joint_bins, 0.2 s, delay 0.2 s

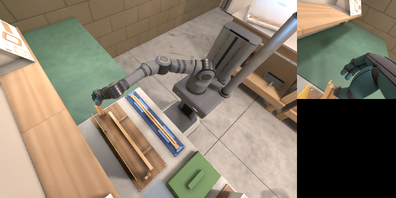R joints 47 85 96 56 -130 84 105, 653 -258 185, 37 0 -93, 1 -100 0, 27, tips 12 19 105, 20 59 105, 5 59 106. Torso joints 576. Base. Camera 700 190 892, -36 -35 -87, -77 63 6

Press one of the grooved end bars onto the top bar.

126 131 125 124 127 124 130 86 128 128 128 128 128 128 128 128 128 128 128 128 128
